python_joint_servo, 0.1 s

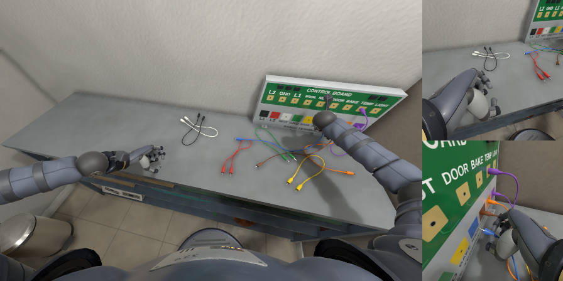R joints 39 59 -45 83 18 -83 137, 586 -568 71, 53 -14 -84, -25 -97 0, 2, tips 19 34 107, 19 57 109, 7 46 62, -10 44 55, -23 42 51. L joints 72 79 -102 128 53 -20 67, 411 182 90, -10 -56 -82, -98 18 0, 13, tips 17 -27 107, 17 -67 107, 7 -44 74, -10 -40 66, -22 -39 60. Torso joints 750. Base. Head -2 52. Camera 125 -3 595, 62 -2 -79, -3 -100 0
right.servo_j([0.676, 1.029, -0.783, 1.456, 0.320, -1.445, 2.383])
right.gripper.move(0.002)
right.move_thumb(0.019, 0.034, 0.107)
right.move_index(0.019, 0.057, 0.109)
right.move_middle(0.007, 0.046, 0.062)
right.move_ring(-0.010, 0.044, 0.055)
right.move_little(-0.023, 0.042, 0.051)
left.servo_j([1.249, 1.372, -1.787, 2.237, 0.927, -0.357, 1.166])
left.gripper.move(0.013)
left.move_thumb(0.017, -0.027, 0.107)
left.move_index(0.017, -0.067, 0.107)
left.move_middle(0.007, -0.044, 0.074)
left.move_ring(-0.010, -0.040, 0.066)
left.move_little(-0.022, -0.039, 0.060)
torso.move(0.750)
base.move(0.000, 0.000, 0.000)
head.move(-0.033, 0.903)

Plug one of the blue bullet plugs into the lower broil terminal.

right.servo_j([0.697, 1.002, -0.786, 1.416, 0.309, -1.436, 2.366])
right.gripper.move(0.000)
right.move_thumb(0.020, 0.049, 0.099)
right.move_index(0.021, 0.042, 0.099)
right.move_little(-0.022, 0.042, 0.050)
left.move_index(0.018, -0.067, 0.107)
left.move_little(-0.021, -0.039, 0.059)
